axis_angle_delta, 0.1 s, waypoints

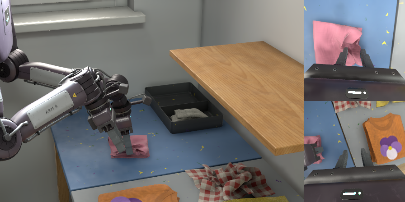R 421 -123 130, 43 -18 -88, -11 -98 14, 36. L 461 23 33, 17 -8 -98, -3 -100 8, 36. Base. Camera 299 -1371 845, 15 90 -42, 99 -16 1

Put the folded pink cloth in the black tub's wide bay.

right position: 0.0 0.0 0.1; rotation: 0.46 0.89 -0.01 0.4
left position: -1.5 -2.8 1.0; rotation: -0.97 -0.20 -0.13 2.9
base: 0.0 0.0 0.0
